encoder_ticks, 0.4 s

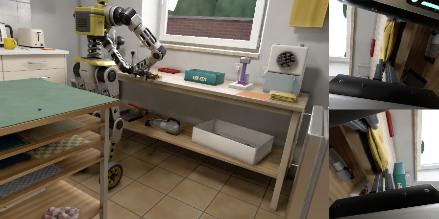R joints 36 35 -99 96 -44 -79 27, 451 -156 815, 96 -9 -25, 25 -3 97, 6. L joints 53 -1 -125 78 -21 -87 35, 450 -44 816, 96 -9 -26, -26 3 -97, 9. Torso joints 478. Base. Camera -1224 -1325 1121, 82 50 -28, 54 -84 8
2453,2445,922,3137,1544,1152,2357,6,2652,2041,630,2930,1814,1061,2445,9,478,0,0,2048

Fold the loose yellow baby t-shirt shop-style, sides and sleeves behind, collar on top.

2467,2458,934,3170,1533,1138,2334,4,2678,2053,640,2966,1800,1038,2430,9,478,0,0,2048
